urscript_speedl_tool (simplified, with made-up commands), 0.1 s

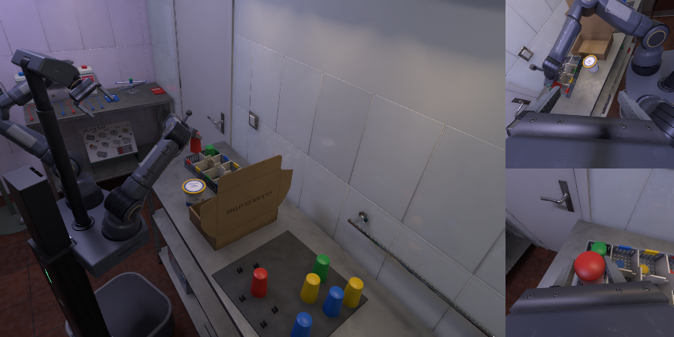R -270 872 1559, 39 67 63, 85 0 -53, 53. L -641 612 1322, 74 66 -15, -51 40 -76, 110. Base. Camera 1982, 3 57 82, 100 -6 0

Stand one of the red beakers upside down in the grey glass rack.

right: speedl(in_tool([-0.094, 0.009, 0.093, 0.00, 0.00, 0.00]), a=5)
right: rq_move(138)
left: speedl(in_tool([0.000, 0.000, 0.000, 0.00, 0.00, 0.00]), a=5)
left: rq_move(0)
set_base([0.000, 0.000, 0.00])
